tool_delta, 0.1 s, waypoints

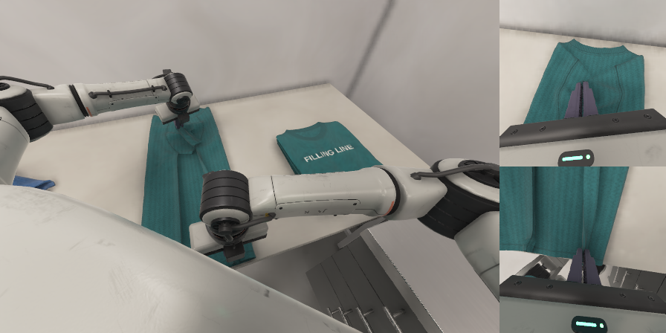R -43 466 107, -5 100 -1, 95 5 30, 5. L -281 454 573, -35 82 46, 80 0 61, 4. Base. Head 23 52. Camera 1294, 0 78 62, 100 0 0

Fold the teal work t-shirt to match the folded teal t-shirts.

R500500500499501500520 L500500499500500500526 B500500500 E499500
